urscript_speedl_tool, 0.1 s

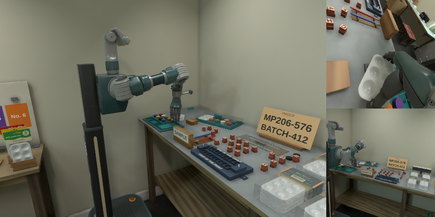R 91 429 1370, -1 100 0, -15 0 -99, 96, tips 15 -21 118, 21 115 119, 4 115 121, -12 115 117, -28 105 102. Base. Camera 488, -1 25 97, 100 4 0

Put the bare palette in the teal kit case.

speedl(in_tool([-0.034, 0.004, -0.002, -0.02, -0.05, -1.05]), a=5)
rq_move(0)
set_thumb([0.000, 0.000, 0.000])
set_index([0.000, 0.000, 0.000])
set_middle([0.000, 0.000, 0.000])
set_ring([0.003, -0.012, 0.011])
set_little([0.000, 0.000, 0.000])
set_base([0.000, 0.000, 0.00])
